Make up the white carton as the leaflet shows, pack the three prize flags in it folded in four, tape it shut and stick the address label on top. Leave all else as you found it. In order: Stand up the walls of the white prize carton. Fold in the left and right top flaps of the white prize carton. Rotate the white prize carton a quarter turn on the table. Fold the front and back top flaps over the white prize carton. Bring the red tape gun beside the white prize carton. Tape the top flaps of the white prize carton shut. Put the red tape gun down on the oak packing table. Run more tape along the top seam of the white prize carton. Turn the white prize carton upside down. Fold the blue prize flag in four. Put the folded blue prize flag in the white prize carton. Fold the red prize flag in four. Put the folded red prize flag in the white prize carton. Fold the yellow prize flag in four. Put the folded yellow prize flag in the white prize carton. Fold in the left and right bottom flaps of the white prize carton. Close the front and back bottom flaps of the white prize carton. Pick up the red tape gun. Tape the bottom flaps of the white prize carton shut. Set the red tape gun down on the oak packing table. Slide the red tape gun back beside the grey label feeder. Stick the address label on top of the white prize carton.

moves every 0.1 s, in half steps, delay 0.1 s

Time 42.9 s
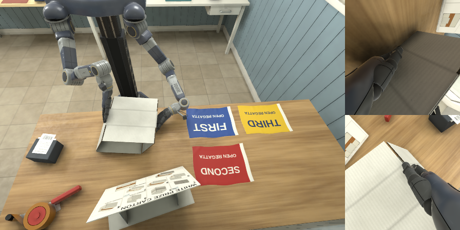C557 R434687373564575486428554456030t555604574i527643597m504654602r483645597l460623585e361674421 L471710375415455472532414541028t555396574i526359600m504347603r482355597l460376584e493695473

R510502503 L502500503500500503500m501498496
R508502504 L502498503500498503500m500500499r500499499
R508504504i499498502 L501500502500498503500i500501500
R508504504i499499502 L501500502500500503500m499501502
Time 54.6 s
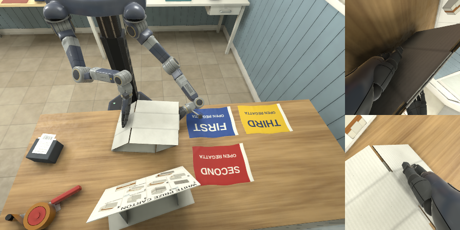C557 R454703375564575486428553455028t555604574i527644597m503649607r482640602l460623585e374674426 L494709377416454471533415541028t555396574i526361602m505347602r483355597l460376584e500684463

Rm500500499 Li500496494
R498498501m500502498 L495498504
Li500500499
Rm500502499
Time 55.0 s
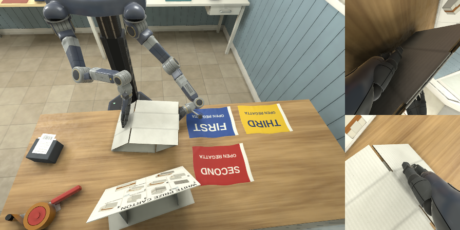C557 R454704375565575487428554456029t555604574i527644597m504651604r482644597l460623585e374674426 L493709377416454471533415541028t555396574i526359600m505347602r482355597l460376584e500684463

Rm501501499 Li500500499
Rm501501499 Li501496495r501501502
Rm501496504 Li501495494
Rm501500499 Li501495493
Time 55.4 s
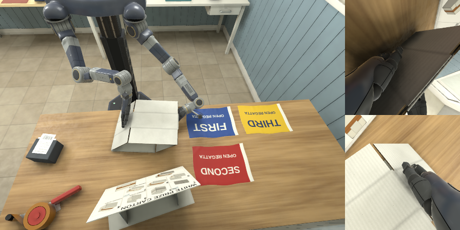C557 R454703375565575487428554456030t555604574i527644597m504653603r482644597l460623585e374674426 L493709377416454471533415541028t555396574i526360602m505347602r482355597l460376584e500684463

Li500497496r501502502
Rm500503495 L494496502i500500499r500503503
Rm500503495
Rm500503495 Li500501500r500501501
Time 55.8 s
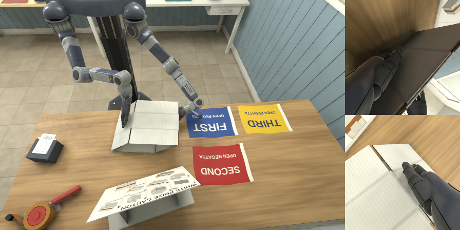C557 R454703375565575486428554456029t555604574i527644597m505652604r482644597l460623585e374674426 L493709377416454471533415541028t555396574i526360601m505347602r483355598l460376584e500684463

Rm500502495 L495496504i501496495
hold
Rm500498499 Li501495494
Rm500501496 Li500497496
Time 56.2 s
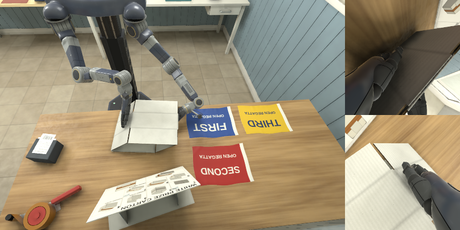C557 R455703375565575487428554456030t555604574i527644597m505654600r482645597l460623585e374674426 L493709377416454471533415541028t555396574i527359601m505347602r482355597l460376584e500684463

Rm500503497 Li500501500
R504492502500500497500m500501501 Li500501500
R517474502501500492500m500500502 Li500501500
R527458502500500487500m500497504r501499502 Li500495494
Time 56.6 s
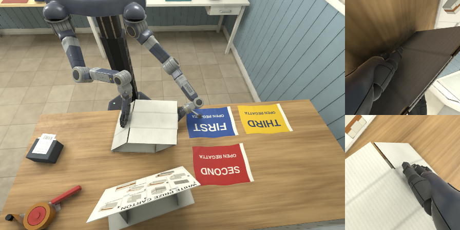C557 R455703375565575487429554456031t555604574i527644597m505656597r482645596l460623585e374674426 L493709377416454471533415541027t555396574i526361602m505347602r482355597l460376584e500684463

R528452504502500486500m500498504 Li500495493r500502501
R526452505502500486500m500498504e512476493 Li500495493
R524452505502500486500m499498503 Li500497496
R520454503501500484500m499499501 Li500501500r500501501
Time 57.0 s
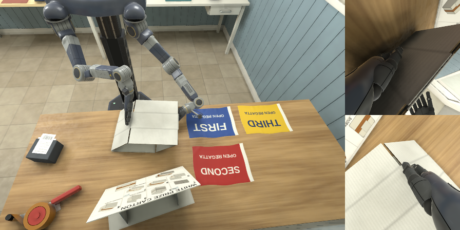C557 R462693375572568487434561457031t555604574i527644597m505655601r483645598l460623585e377669425 L493709377416454471533415541028t555396574i526359600m505347602r483355597l460376584e500684463

R515462503501500484500m500498502 Lr499500500
R514472502500500487500m500500499r500500499 Li501497496
R520482503500500487500m500499501 Li501496494
R526490505502500486500m500499501 Li501495494
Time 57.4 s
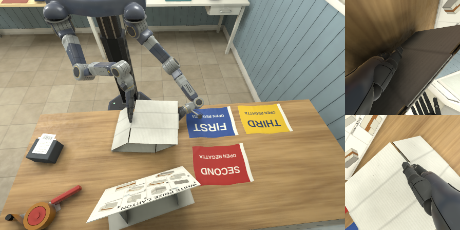C557 R466684375579560488441568457030t555604574i527644597m504653602r483644598l460623585e379667425 L493709377416454471533415541028t555396574i526360602m505347602r482355597l460376584e500685463

R529494505502498486500 Lr500500501
R528494504500498487500m500499501 Li500500499r501501503
R527496502500500487500 Lr501501502
R521500504500500490500 Lr501502503
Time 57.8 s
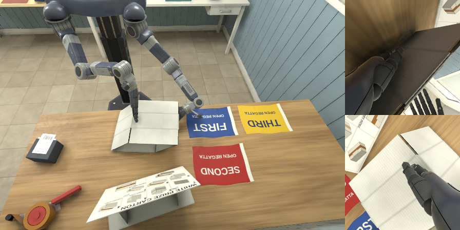C557 R474682375585552489449575457030t555604574i527644597m504653602r483644597l460623585e382667426 L493709377416454471533415541028t555396574i526359600m505347602r482354597l460376584e500685463

R508510504 L501498502i500497495
R494518502 L505496504i500496494r500502502
R490528500r499501500 L505496504r500501500
R489534498m497499501 L507498502i501497496r500500499
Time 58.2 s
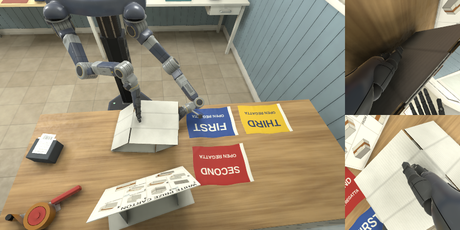C557 R476682376586549488451575457030t555604574i527644597m507654601r484644598l460623585e382667427 L494709377416454472533415541028t555396574i526359601m505347602r483355598l460376584e500684462

R486542495m496500500r497502498 L507500500i500501500r500500499
R485550494m495501499r495502498 L506500498
R484558492 Li500497496r500499500
R484564492r494505495 L502502496
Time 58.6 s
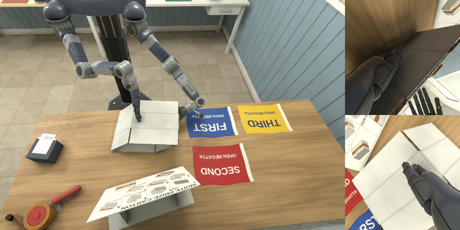C557 R474683377585551487449574455028t555604574i527644597m509649606r488639604l460623585e381668427 L495708378416454472533415541027t555396574i526362603m505347602r483356598l460376584e500682460

R484570489r493507492
R482574486508500491500m489505495r491509490e465544504
R481580485m487508492r489511488
R483582485m485508493r487513487
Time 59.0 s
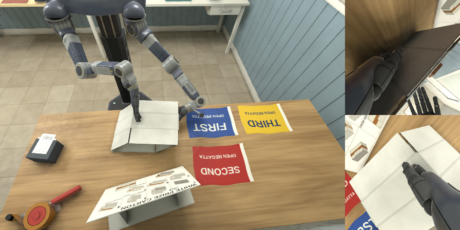C557 R473685377584552486448572454025t555604574i527644597m512644611r491633608l460623585e380669427 L496708379416453472533415541028t555396574i526359601m505347602r483355598l460376584e500681460

R500506490502500499500m484511489r486515486 L500506490
R502506489503500500500m488515484r485516484
Rm490511486r486511485
Rm498504495r493507489
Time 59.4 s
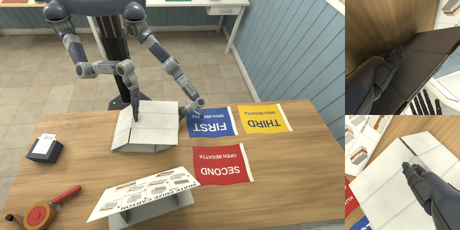C557 R473684376581556484444568453030t555604574i527644597m499653602r480646596l460623585e382667426 L496709377416453471533415541028t555396574i526359601m505347602r483355598l460376584e500682460

Rm499503496
Rm500503496r495505491
R490516497r494505491
R490514497m501501499
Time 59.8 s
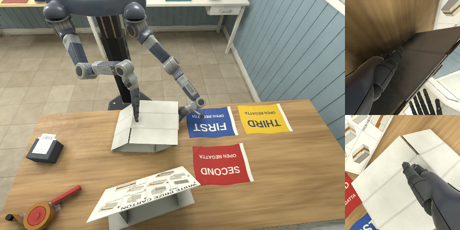C557 R474683376583554485446570453032t555604574i527644597m499657598r481648594l460623585e381668426 L496709378416454471533415541028t555396574i526359601m505347602r483355598l460376584e500682460

R492512499m502500499r495504493
R492510499m502499501
R494510499m503497504r495503493
R494508499m503497504r495503493
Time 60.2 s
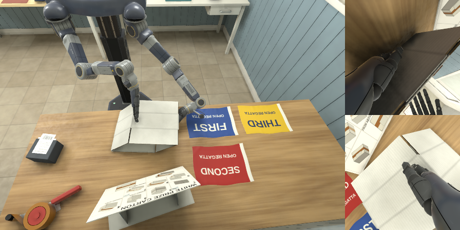C557 R474683376583554485446570453032t555604574i527644597m501657597r481648594l460623585e381668426 L496709377416454472533415541028t555396574i526359601m505347602r483355598l460376584e500682460

R494506499r496503494
R496504501r496502495
R494502502r497502495
R491500502502500496500r497501495
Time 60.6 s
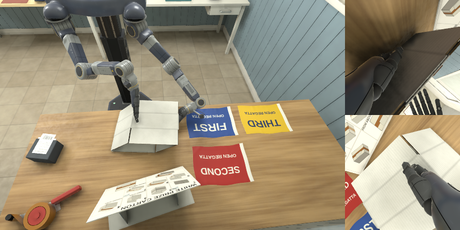C557 R474683376583553485447571454030t555604574i527644597m504654601r480648593l460623585e381668426 L496709377416454471533415541028t555396574i526359601m505347602r483355598l460376584e500682460

R472488499507500490500r498502495
R446478496512498486500r498502494
R444470495507498490500r500501496
R452470499502500496500r501499500 L494496502500500497500
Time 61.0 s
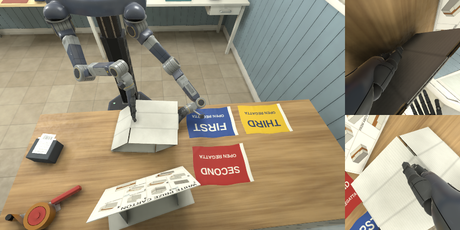C557 R468681375586549488451576457030t555604574i527644597m504654601r479650589l460623585e376671425 L496709377416453471533415541028t555396574i526359600m505347602r483355598l460376584e500682460

R457474500r503498505e473500488 L490488503502500489500
R456476498r503497507 L483480501504502479500i500501500
R454476500500500497500r502497506 L479478499505502474500i501497496
R450480498r501498504 L475478497505500474500
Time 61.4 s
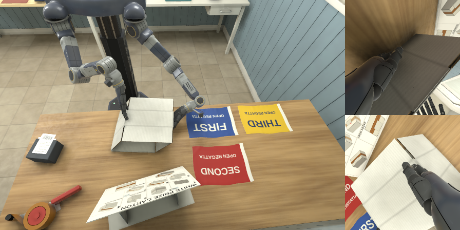C557 R458675375587548489452577458030t555604574i527644597m505654602r481648592l460623585e370672423 L494707377412461471526412539028t555396574i526360601m505347602r483355598l460376584e502683466

R448482497499500496500r501498503 L475480497505500474500
R446484498501500494500 L478482497505502474500i500497496
R443484498502498493500 L478484497505502474500i500501500
R439482496501498492500 L478484497505500474500i500497496
